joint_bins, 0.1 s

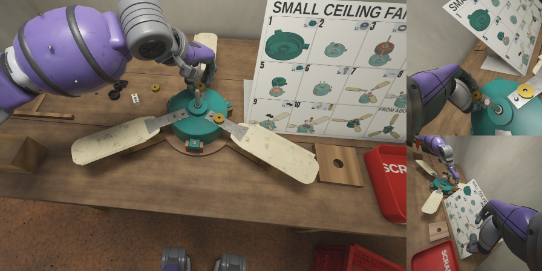R joints 96 104 -45 106 123 -80 -33, 364 -416 323, 0 -1 -100, 74 67 0, 16, tips 17 25 106, 17 69 108, 6 44 74, -10 40 66. L joints 87 40 -68 114 48 -69 35, 510 48 94, 1 0 -100, -82 57 0, 29, tips 15 -25 124, 24 -69 125, 6 -70 125, -10 -40 66. Torso joints 408. Base. Head 6 61. Camera 159 6 470, 48 5 -88, 10 -100 0

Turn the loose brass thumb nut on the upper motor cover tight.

128 128 128 128 128 128 128 43 128 128 128 128 128 128 128 128 128 128 128 128 128 128 128 128 128 128 128 49 128 128 128 128 128 128 128 128 128 128 128 128 128 128 128 128 128 128
